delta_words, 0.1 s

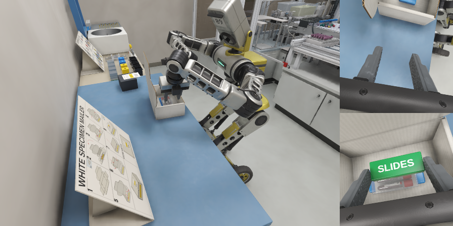R -36 508 943, -65 74 -15, -23 -1 97, 84. L -3 415 683, -10 91 41, 97 0 24, 45. Base. Camera 1399, -2 59 81, 100 3 0

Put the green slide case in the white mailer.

R right 3 down 18 near 17 tipaway 0 close 10 L right 0 tipaway 0 B500500500
